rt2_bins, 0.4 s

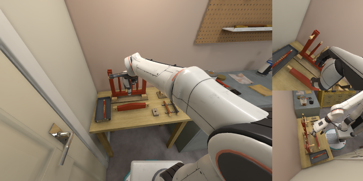R 556 213 224, 1 0 -100, 97 24 1, 54, tips 21 29 177, 34 104 178, 9 104 178, -14 57 94, -30 55 85. Base. Head 0 41. Camera 25 157 680, 75 0 -66, 0 -100 0

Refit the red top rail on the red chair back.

0 129 124 56 127 127 117 154 128 128 128 128 128 128 128 128 128 128 128 128 128 128 128 128 128 128 128 128
